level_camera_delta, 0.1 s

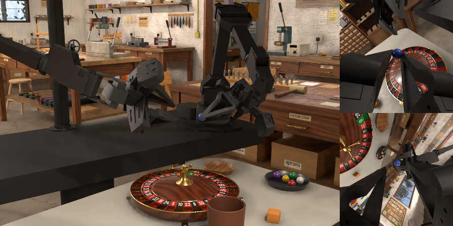R 4 195 889, 80 38 47, -10 -69 72, 38. L 81 215 914, -79 30 -53, -22 67 71, 16. Camera 1198, 0 22 98, 100 0 0

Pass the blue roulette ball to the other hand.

R513503498504494487500 L483498499494501508490
